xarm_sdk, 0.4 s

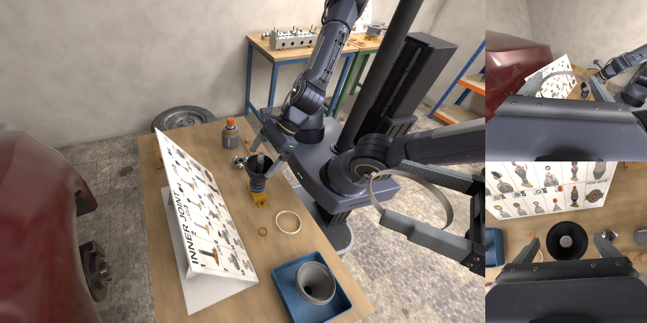R 368 94 171, 50 4 -87, 9 -100 0, 108. L 327 435 438, 59 -79 -17, -80 -60 0, 92. Base. Camera 574 539 656, -22 -67 -71, -96 28 4
right.set_servo_cartesian([367.6, 93.6, 171.2, 179.8, -30.1, 5.0])
right.set_gripper_position(832)
left.set_servo_cartesian([327.4, 435.0, 438.0, 180.0, -80.0, -53.2])
left.set_gripper_position(711)
base.move(0.0, 0.0, 0.0)

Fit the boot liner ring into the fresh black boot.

right.set_servo_cartesian([356.2, 122.9, 229.0, 179.8, -30.1, 5.0])
left.set_servo_cartesian([327.3, 434.4, 438.3, 180.0, -79.9, -53.2])
left.set_gripper_position(618)
base.move(0.0, 0.1, 0.0)
